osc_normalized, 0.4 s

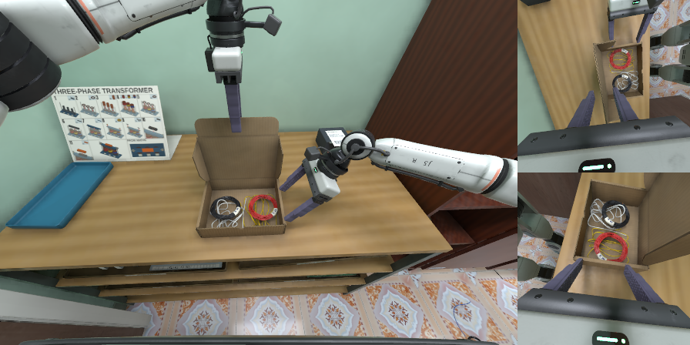R 450 -87 71, -2 52 -86, 100 5 0, 100. L 552 58 292, 1 0 -100, -100 -5 -1, 44. Base. Head 0 47. Camera 148 0 531, 68 0 -73, 0 -100 0

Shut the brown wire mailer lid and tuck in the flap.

[0.000, 0.000, 0.000, 0.000, 0.000, 0.000, -0.56, 0.002, -0.001, -0.002, 0.001, 0.004, 0.001, 0.93, 0.000, 0.000, 0.000, 0.000, 0.000]
